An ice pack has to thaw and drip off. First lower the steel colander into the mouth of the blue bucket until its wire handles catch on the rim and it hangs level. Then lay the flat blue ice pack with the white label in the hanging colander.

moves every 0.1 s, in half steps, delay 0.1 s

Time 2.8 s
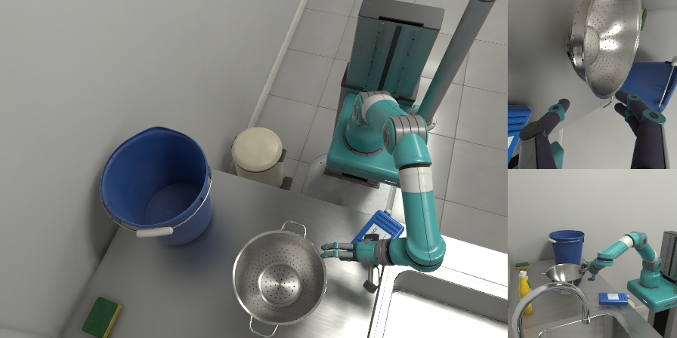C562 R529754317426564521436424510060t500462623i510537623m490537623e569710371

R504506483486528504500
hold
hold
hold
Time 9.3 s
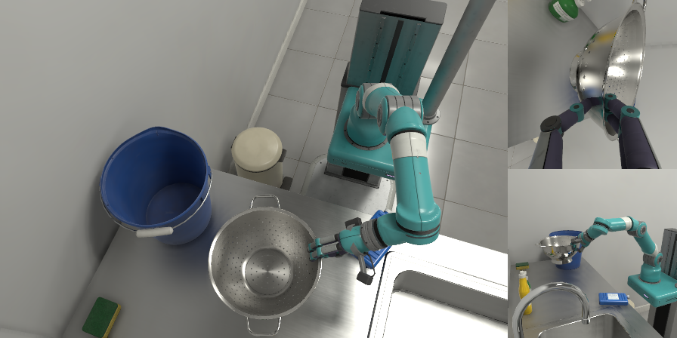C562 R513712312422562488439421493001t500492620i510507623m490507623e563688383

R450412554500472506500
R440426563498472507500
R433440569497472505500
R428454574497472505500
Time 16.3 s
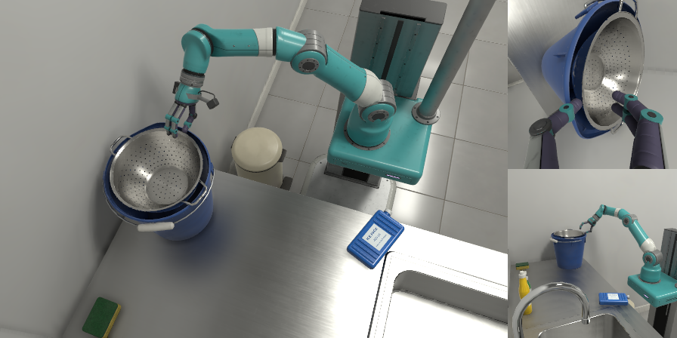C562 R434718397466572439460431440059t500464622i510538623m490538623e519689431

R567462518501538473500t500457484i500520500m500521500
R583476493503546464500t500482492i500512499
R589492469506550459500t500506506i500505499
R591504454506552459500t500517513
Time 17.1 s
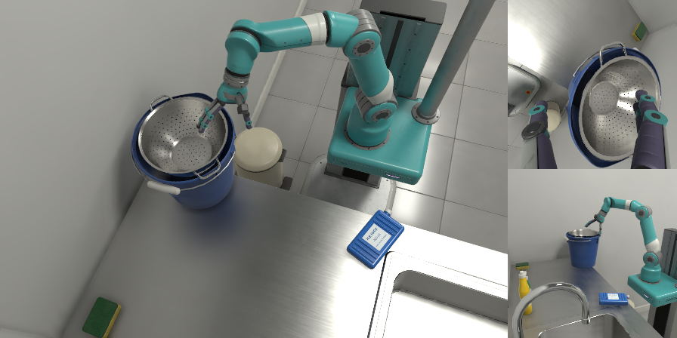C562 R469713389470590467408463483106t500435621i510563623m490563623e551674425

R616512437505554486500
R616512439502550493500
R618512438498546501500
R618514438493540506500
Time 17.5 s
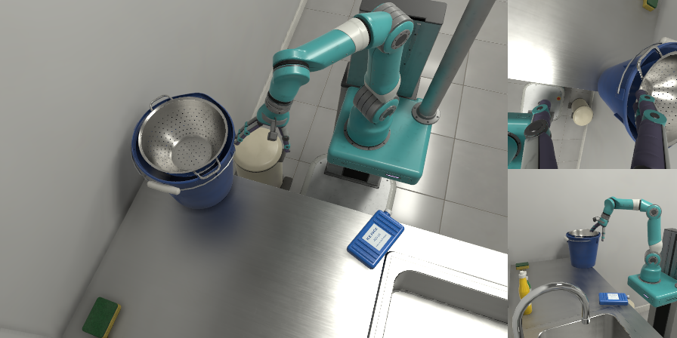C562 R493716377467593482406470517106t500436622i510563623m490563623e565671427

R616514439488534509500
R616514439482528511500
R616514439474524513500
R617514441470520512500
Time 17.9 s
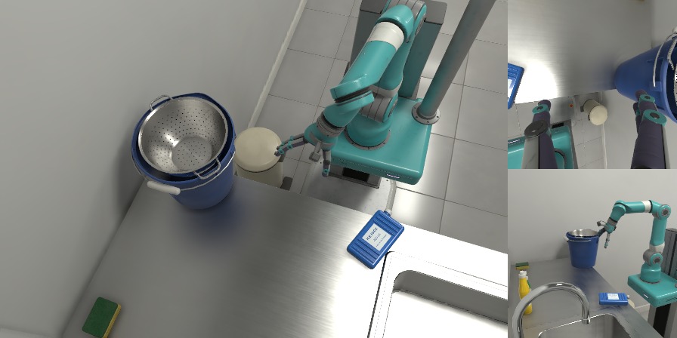C562 R517719364455588483415465540106t500436622i510563623m490563623e570672435

R617514441463516510500
R615516441458512505500
R613516442454510499500
R610516445453510496500
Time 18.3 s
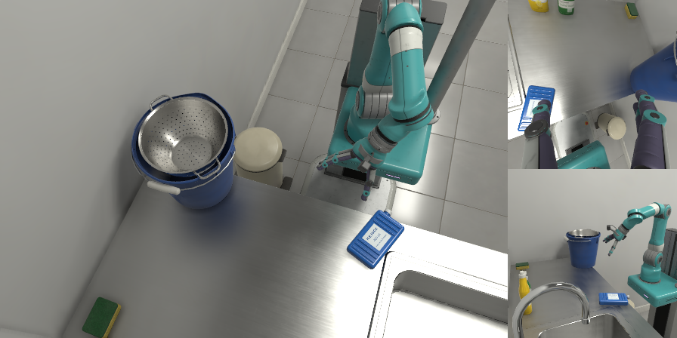C562 R540721352446577466423472558106t500436622i510563623m490563623e567672436

R599514450455508493500
R584512458461506492500
R562510469471504491500
R540506479481504490500
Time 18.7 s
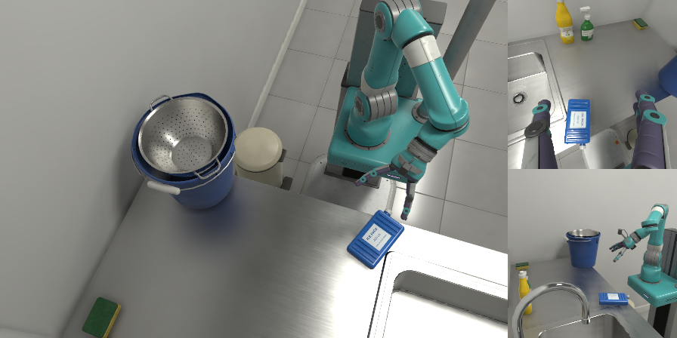C562 R559723342446566448426493567106t500436622i510563623m490563623e567671432

R520504489490502494500
R507502496495500497500
hold
hold
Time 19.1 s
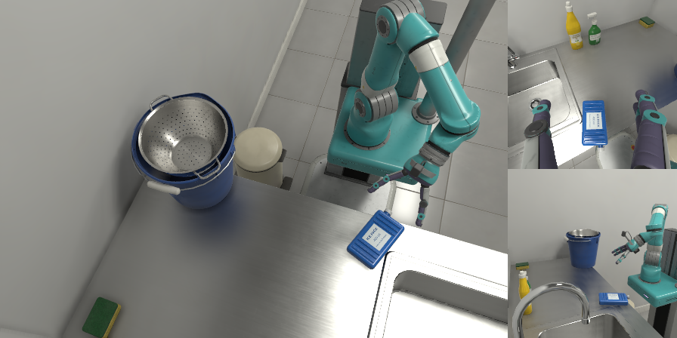C562 R563724340448564444427500568106t500436622i510563623m490563623e567671431

hold
R498506499e500506500
R498516501e500516500
R500528500e500530500
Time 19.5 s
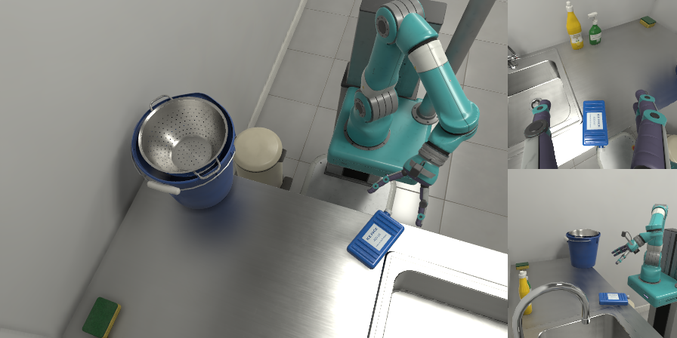C562 R563726340448564444427500568106t500436622i510563623m490563623e567673431

R500538500e500540500
R500548500e499544498
R500554500e501544498
R500552500e501544498
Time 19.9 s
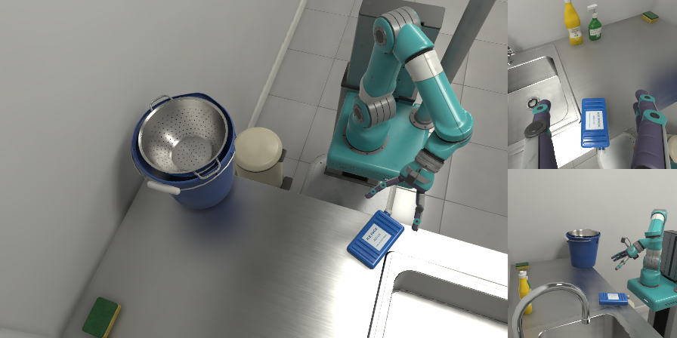C562 R563735340448564444427500568106t500436622i510563623m490563623e568681430

R500546500e500544500
R500544500e500544500
R500544500e500544500
R500542500e500544500
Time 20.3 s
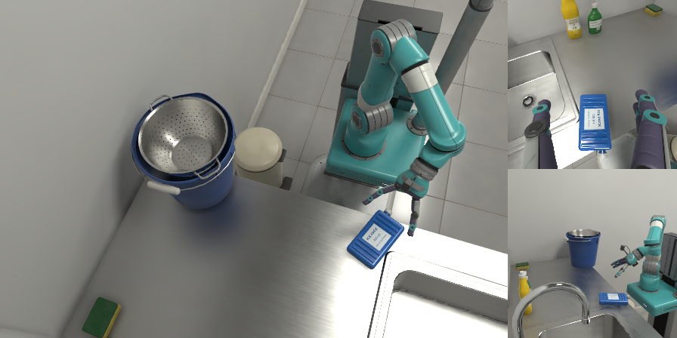C562 R563745340448564444427500568106t500436622i510563623m490563623e568690430

R500542500e500544500
R500544500e500544500
R499544498e500544500
R499544498e500544500
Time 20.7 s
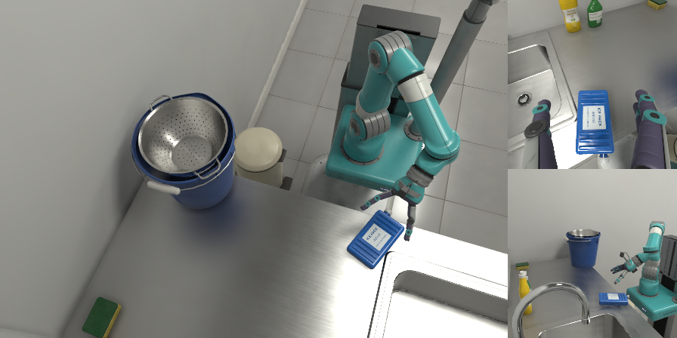C562 R563754340448564444427500568106t500436622i510563623m490563623e568699430

R500542500e500544500
R500542500e500544500
R500542500e500544500
R500544500e500544500
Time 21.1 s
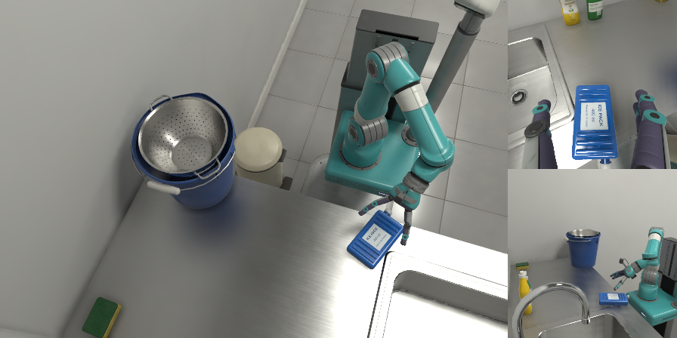C562 R563763340448564444427500568106t500436622i510563623m490563623e568708430

R500544500e500544500
R500542500e501544502
R500534500e499544502
R500522500e499536504
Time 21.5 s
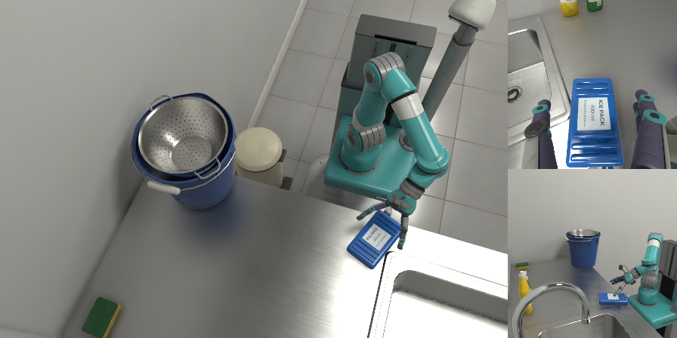C562 R563771340448564444427500568106t500436622i510563623m490563623e568717430

R500512500
R498504501
hold
hold
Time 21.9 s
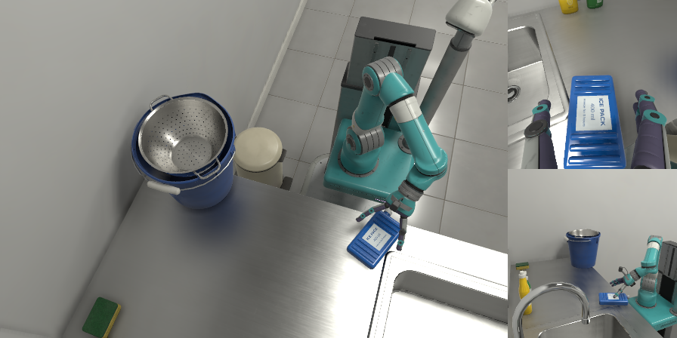C562 R563772340448564444427500568106t500436622i510563623m490563623e567720431

hold
R500504500
R500516500e500516500
R500532500e500534500
R500546500e500546500
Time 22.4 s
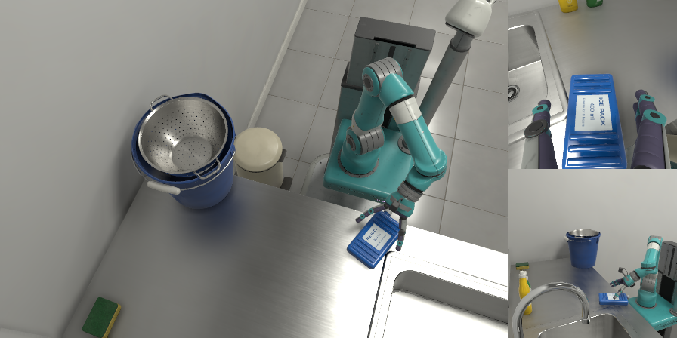C562 R563776340448564444427500568106t500436622i510563623m490563623e567723431

R500552500e499546498
R500550500e499544498
R500540500e500544500
R500522500e499532502
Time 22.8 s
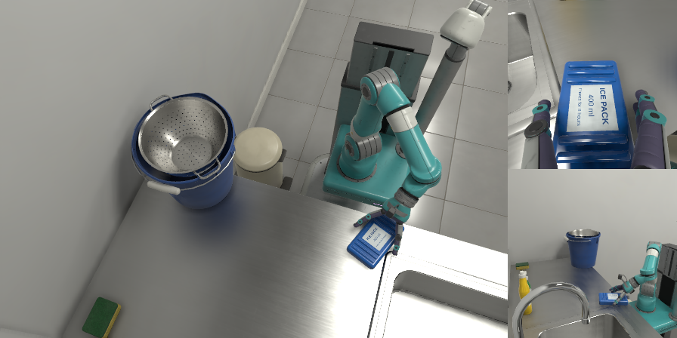C562 R563785340448564444427500568106t500436622i510563623m490563623e568732430

hold
hold
hold
Rt500501500
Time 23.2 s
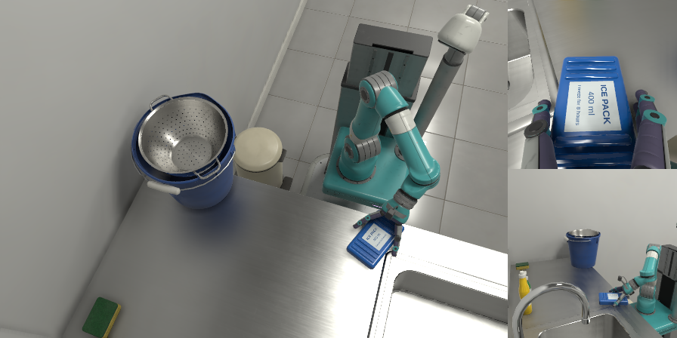C562 R563786340448564444427500568106t500437622i510562623m490563623e567734431

Ri500498500
Ri500495500
hold
Ri500496500
Ri500496500
Ri500496500
Ri500496500
R500500500i500496500
Ri500496500
Ri500496500
Rt500502501i500499500m500498501
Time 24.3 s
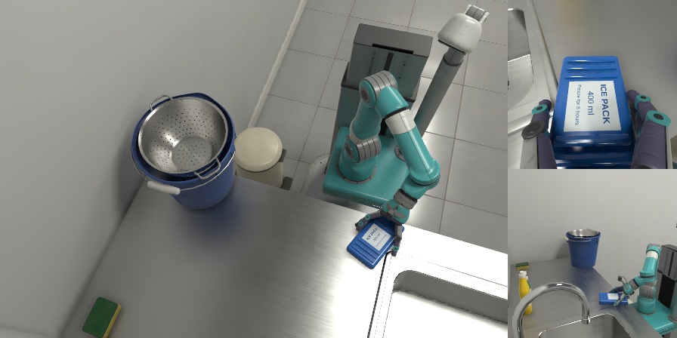C562 R563786340448564444427500568106t500437622i510551623m490563623e567734431

Rt500518505i500488501m500486504
Rt500534505i500477501m500474505
Rt500541504i500469500m500468505
Rt500536502i500466499m500473504
Rt500534499i500463497m500474502
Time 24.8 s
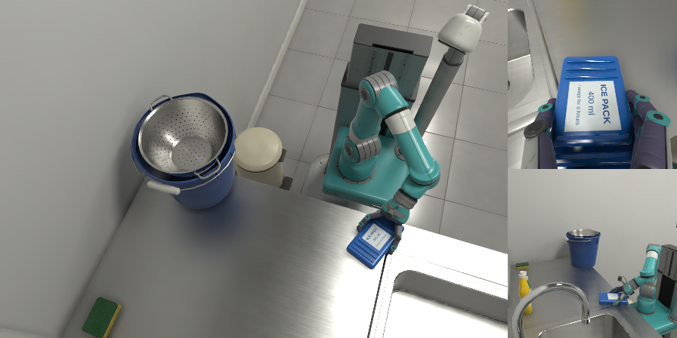C562 R563786340448564444427500568089t500448625i510550624m490553625e567734431

hold
Rt500533500
Rm500479502
hold
R500498500
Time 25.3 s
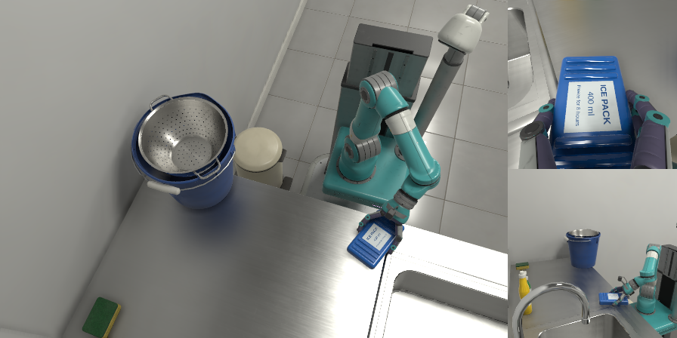C562 R563786340448564444427499568087t500448624i510549624m490550625e567734431

R500490500e500490500
R500478500e500478500
R500466500e500466500
R501458502e499460502
R501450502e499456502
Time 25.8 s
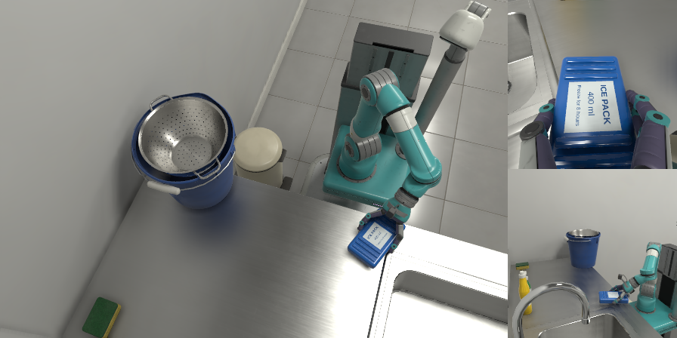C562 R563782340448564444427500568087t500448624i510549624m490550625e567728431

R500442500e499456502
R500444500e499456502
R500450500e500456500
R501456502e500456500
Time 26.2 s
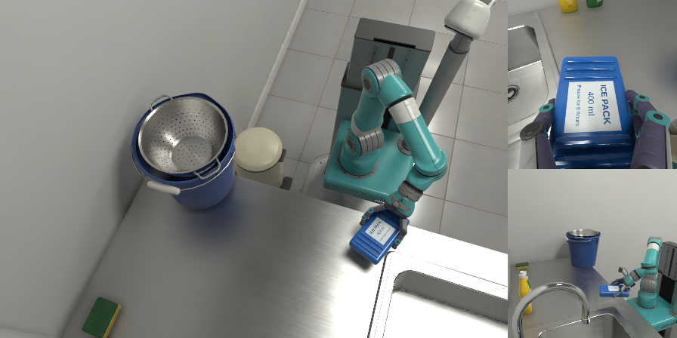C562 R563771340448564444427500568087t500448624i510549624m490550625e567719431

R500456500e500456500
R500454500e500456500
R500456500i500462497m500480503e500456500
R501454502e500456500
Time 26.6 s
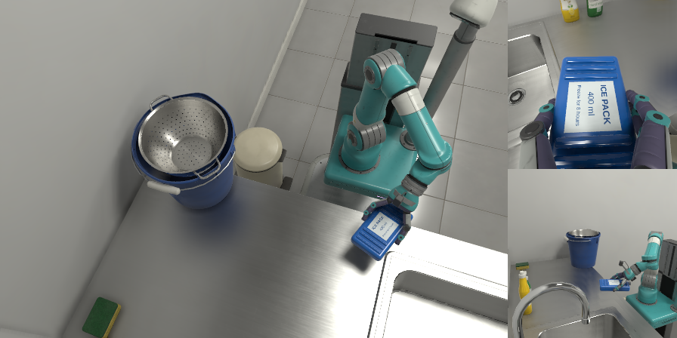C562 R563761340448564444427500568087t500448624i510549624m490550625e567710431

R501456502e500456500
R501454502e500456500
R500456500e500456500
R500454500e500456500
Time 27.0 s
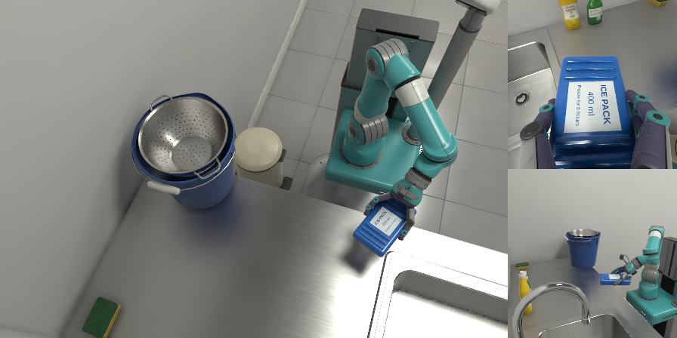C562 R563753340448564444427500568087t500448624i510549624m490551625e567700431

R500454500e500456500
R501452502e500456500
R501454502e500456500
R500456500e500456500
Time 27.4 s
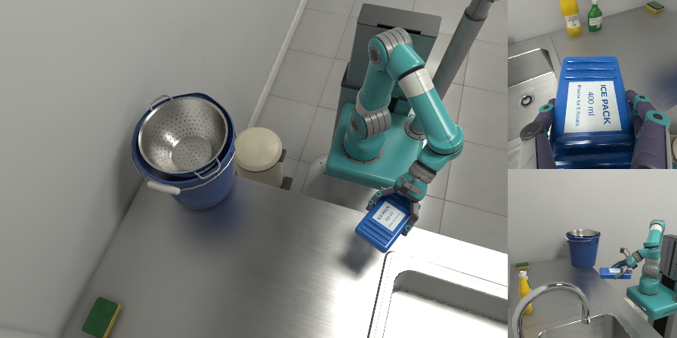C562 R563743340448564444427500568087t500448624i510549624m490551625e567691431

R500458500e500456500
R500456500e500456500
R501454502e500456500
R501452502e500456500
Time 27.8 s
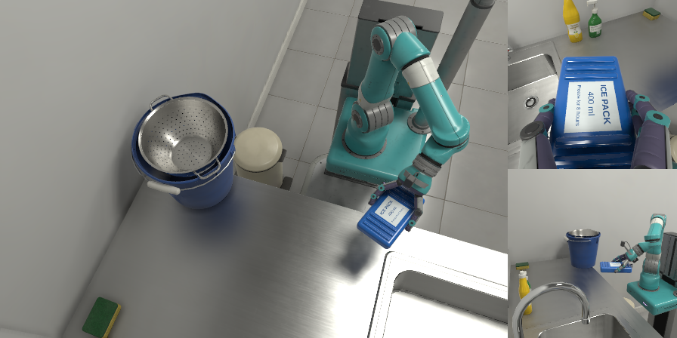C562 R563735340448564444427500568087t500448624i510549624m490551625e567682431

R501454502e500456500
R500458500e500456500
R500468500e501456498
R500478500e501468498
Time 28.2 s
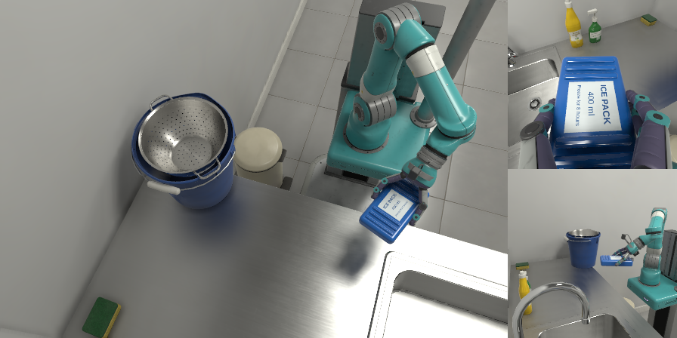C562 R563726340448564444427500568087t500448624i510549624m490551625e567673431

R501488502e500484500
R501494502
hold
hold
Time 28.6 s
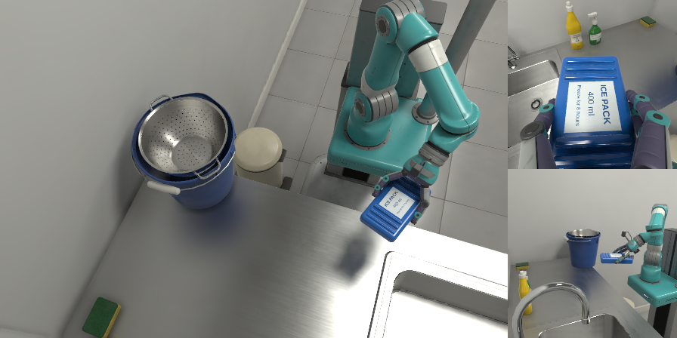C562 R563724340448564444427500568087t500448624i510549624m490551625e567671431

R485482506500502500500
R469464514500506500500
R446452524500510500500
R429448531502512499500t500532501i500461497m500481503
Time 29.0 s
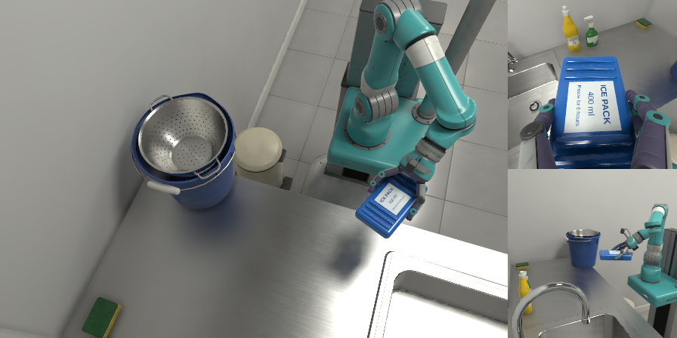C562 R557719343446564446429500570087t500448624i510549624m490551625e566671435

R413456537502512501500
R403462540501514502500
R398474543501514502500
R398482543501514502500
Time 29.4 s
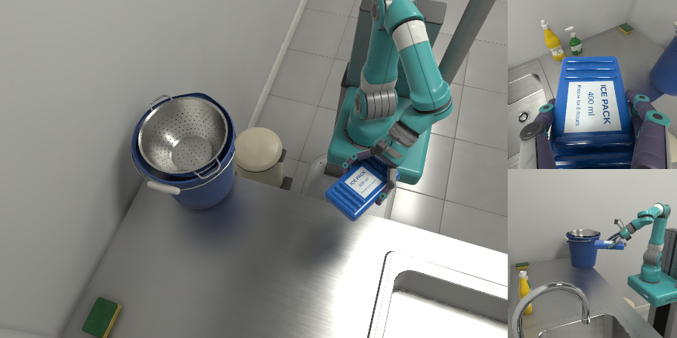C562 R538711350442565451435499576088t500448624i510549624m490551625e567673444

R398490543501514502500
R396494544501514502500
R396498544502514501500
R396502544502514501500
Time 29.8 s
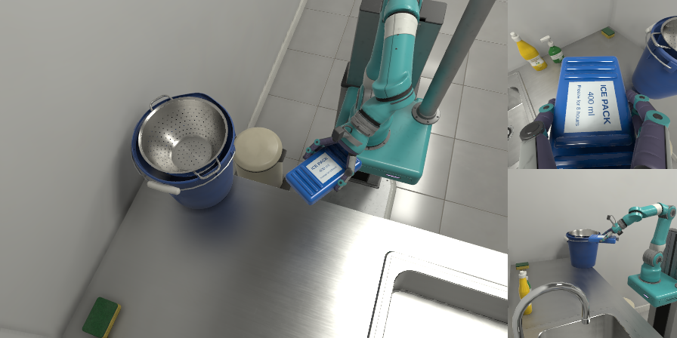C562 R517710359437565457443498582088t500448624i510549624m490551625e573673446

R396504544501514502500
R394504544501514502500
R394504544501514502500
R394506544502514501500
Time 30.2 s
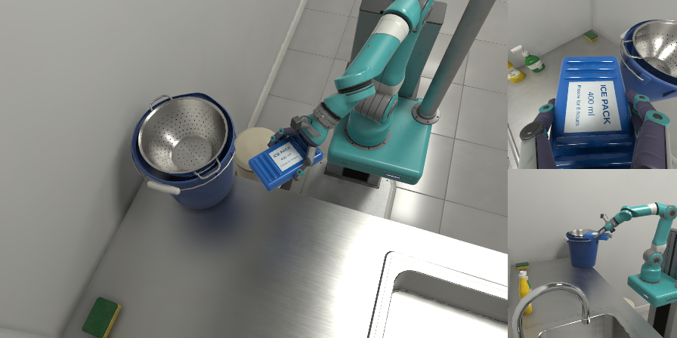C562 R495712368433565463450498587088t500448624i510549624m490551625e575672439

R396506544502514501500
R396504544501514502500
R394504544501512502500i500460496
R394506546501512502500
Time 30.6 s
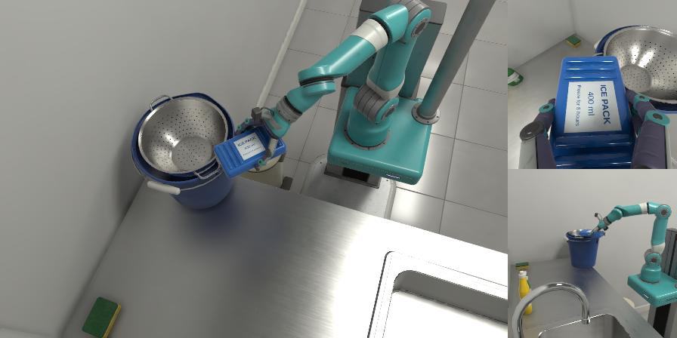C562 R474713377430565470458497591088t500448624i510549624m490551625e568671430

R394506544501514502500
R396506544501514502500
R396506544502514501500
R396506544502514501500
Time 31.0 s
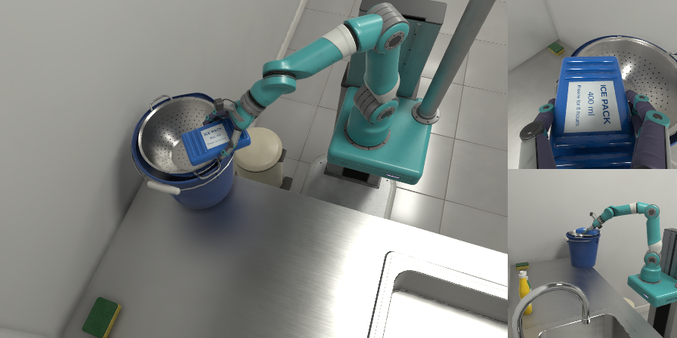C562 R452715386428565477466496594088t500448624i510549624m490551625e554673424

R405504539501512502500
R418504534501510502500
R441502526501508502500
R461502516501506502500
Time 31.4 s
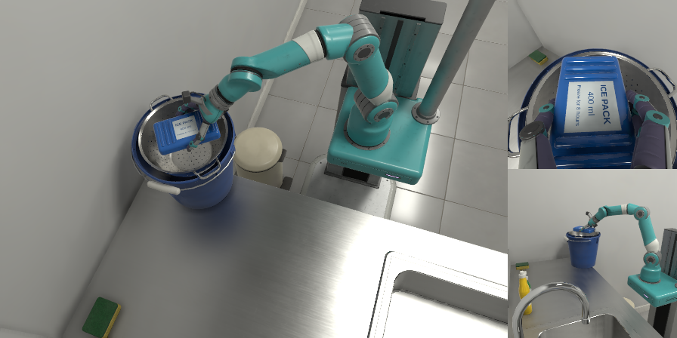C562 R435716393426565482473496596088t500448624i510549624m490551625e541677422

R479500507
hold
hold
hold
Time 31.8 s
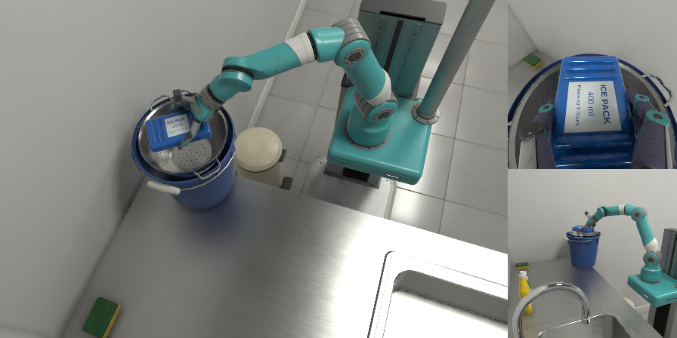C562 R433716394425565483474495597088t500448624i510549624m490551625e538678422

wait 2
R502514501i500459496m500482502
R502530501
R502544501
R500548500501500498500
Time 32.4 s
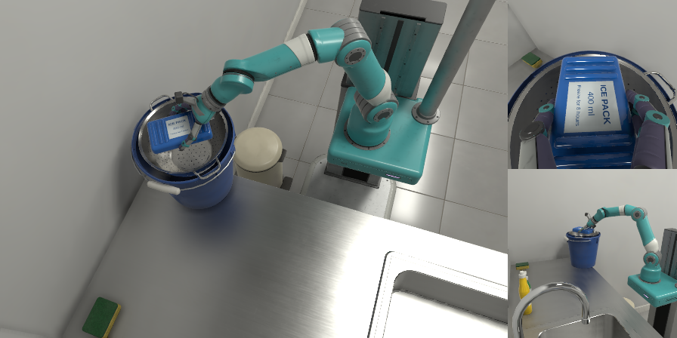C562 R433720394425564483474495597087t500448624i510549624m490550625e538678422

R501546502
R501542502
R502530501
R502516499499500498500
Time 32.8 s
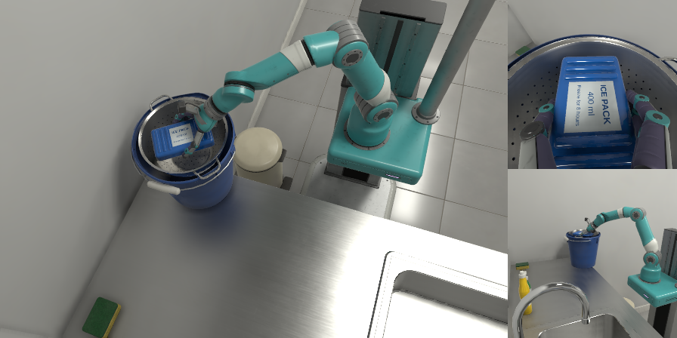C562 R433730395426565484474495597087t500448624i510549624m490550625e537679421

R502506499
hold
hold
hold
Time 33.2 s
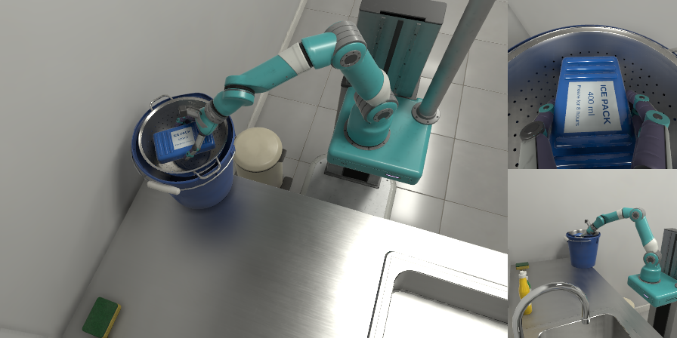C562 R433731394427566484474495597087t500448624i510549624m490550625e536679421

hold
hold
R502494501
Rt500531500i500458496
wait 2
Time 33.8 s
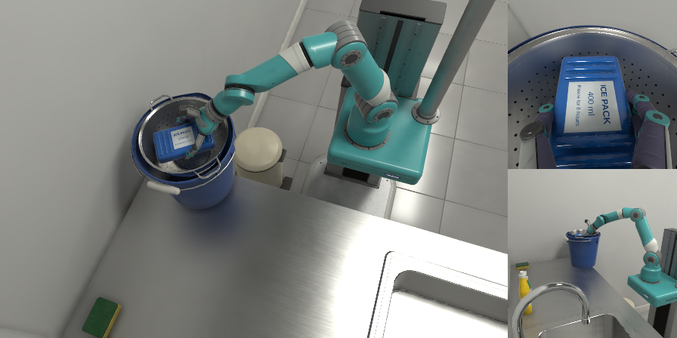C562 R433731395427566484474495597087t500448624i510549624m490550625e536679421

hold
R502500499t500516503i500479501m500492502
Rt500500501i500501500m500501500
Rt500499500i500502500m500502500
Rt500498500i500503500m500502500
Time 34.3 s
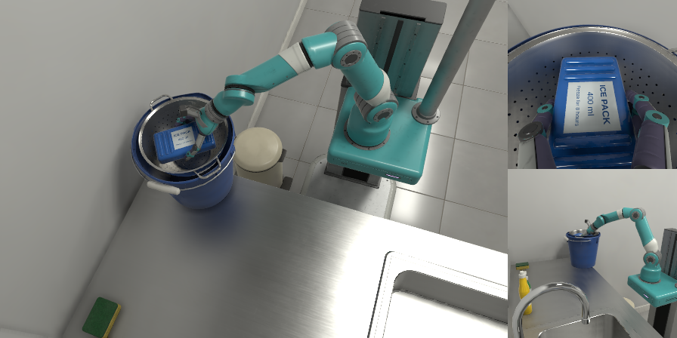C562 R433731395427566484474495597092t500445623i510551624m490552625e536679421

Rt500498500i500503500m500502501
Rt500493500i500510500m500506500
Rt500493499m500508499
Rt500493498i500507499m500508498
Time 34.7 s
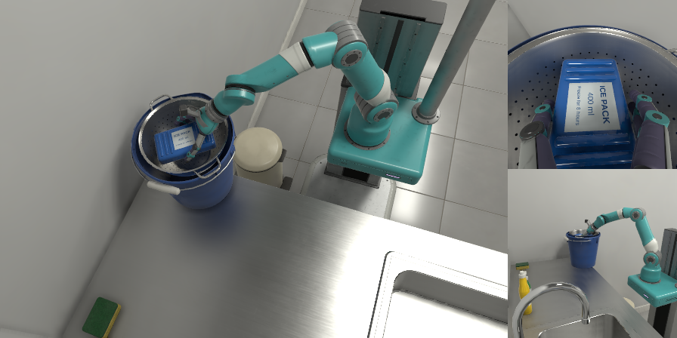C562 R433731395426566484474495597106t500437623i510560624m490559624e537679421

hold
Rt500499499m500502499
R504494501t500501501i500501500
R515480502m500499500
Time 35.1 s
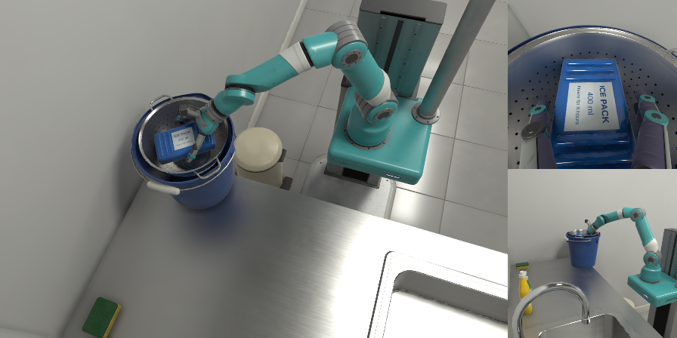C562 R433731395427566484474495597106t500435622i510562623m490563623e537679421

R526464506
R537452509t500501500
R547446513
R555444515
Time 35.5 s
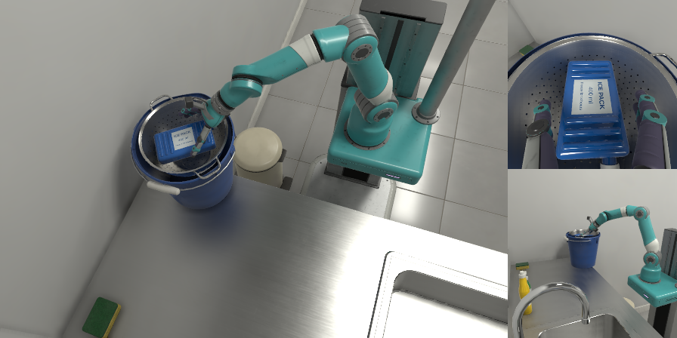C562 R440722396426566484474495597106t500436622i510563623m490562623e545675423

R566442516
R575444520
R582446522
R585448524
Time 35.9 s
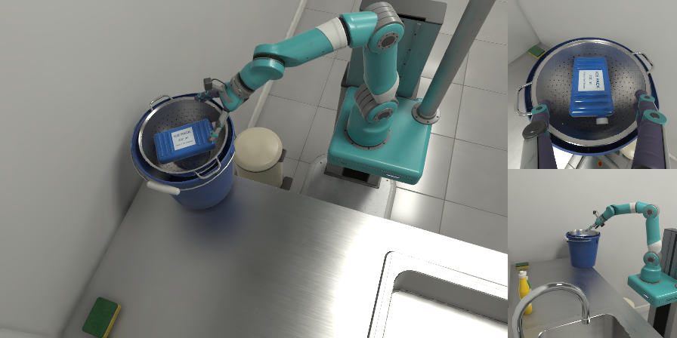C562 R455710400426565484474495597106t500436622i510563623m490562623e560672428

R580452523
R571458521
R556468516
R538478511
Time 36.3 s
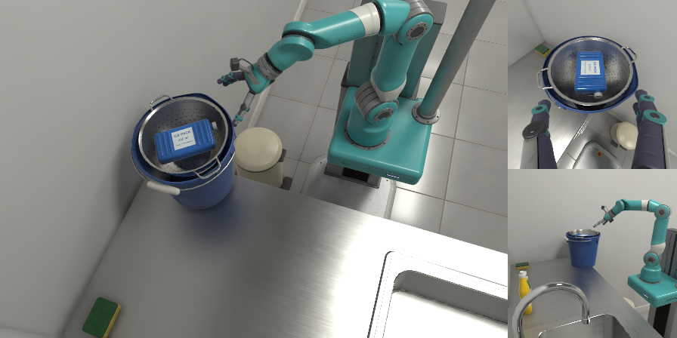C562 R470701404426565484474495597106t500436622i510563623m490562623e575672432

R522488505
R509494502
hold
hold
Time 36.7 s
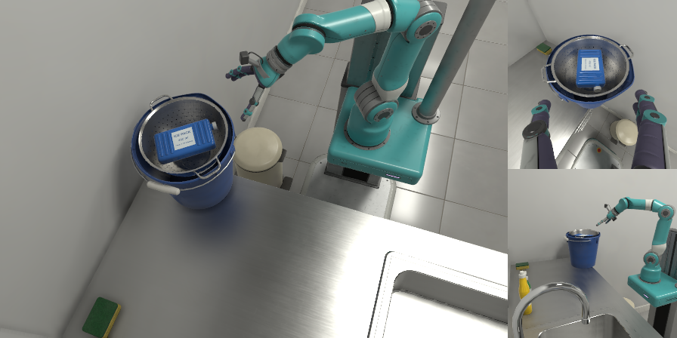C562 R473700405427566484474495597106t500436622i510563623m490562623e577672433

hold
hold
hold
R498500499
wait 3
R500516515499492502500
